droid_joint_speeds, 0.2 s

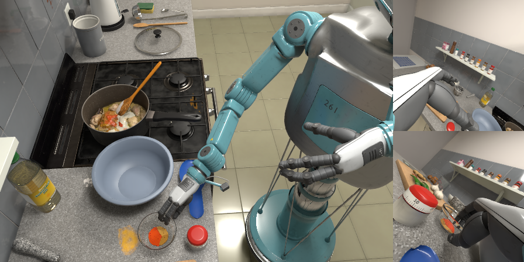R joints 25 21 -36 81 -22 -28 56, 612 -176 41, 57 6 -82, 81 9 58, 29, tips 15 25 124, 21 68 125, 4 69 125. L joints 75 36 -41 134 -131 84 -60, 435 39 476, 26 -86 -44, -96 -29 -2, 96, tips 15 12 123, 21 -106 124, 4 -106 125. Torso joints 437. Camera 802 185 941, -40 -49 -77, -77 64 -1

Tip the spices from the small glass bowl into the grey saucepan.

[0.00, 0.00, 0.00, 0.00, 0.00, 0.00, 0.00, 0.79, 0.000, 0.005, 0.000, 0.000, -0.010, 0.000, 0.000, -0.011, 0.000, 0.00, 0.00, 0.00, 0.00, 0.00, 0.00, 0.00, 0.00, 0.000, 0.000, 0.000, 0.000, 0.000, 0.000, 0.000, 0.000, 0.000, 0.000]
